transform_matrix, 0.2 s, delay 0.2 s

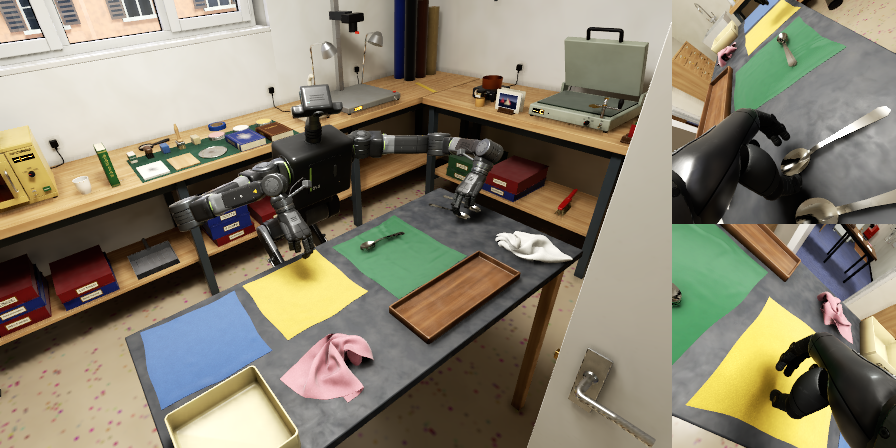R 411 -296 82, -9 0 -100, 100 0 -9, 26, tips 15 26 124, 23 67 125, 6 67 125, -10 40 66, -21 39 60. L 539 313 41, 0 0 -100, -8 100 0, 50, tips 15 -14 124, 24 -79 125, 6 -79 125, -10 -40 66, -22 -39 60. Base. Camera 1325 -757 823, -71 46 -54, 58 81 -8
right matrix: -0.004 0.996 -0.092 0.411 1.000 0.004 -0.001 -0.296 0.000 -0.092 -0.996 0.082; gripper: 0.026; thumb: 0.015 0.026 0.124; index: 0.023 0.067 0.125; middle: 0.006 0.067 0.125; ring: -0.010 0.040 0.066; little: -0.021 0.039 0.060
left matrix: -0.997 -0.081 -0.001 0.539 -0.081 0.997 0.001 0.313 0.001 0.001 -1.000 0.041; gripper: 0.050; thumb: 0.015 -0.014 0.124; index: 0.024 -0.079 0.125; middle: 0.006 -0.079 0.125; ring: -0.010 -0.040 0.066; little: -0.022 -0.039 0.060
base: 0.000 0.000 0.000

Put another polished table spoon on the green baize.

right matrix: -0.004 0.996 -0.092 0.411 1.000 0.004 0.000 -0.295 0.001 -0.092 -0.996 0.082; index: 0.024 0.068 0.125; little: -0.021 0.039 0.059
left matrix: -0.997 -0.081 -0.001 0.539 -0.081 0.997 0.001 0.313 0.001 0.001 -1.000 0.039; gripper: 0.051; thumb: 0.015 -0.013 0.124; little: -0.021 -0.039 0.060
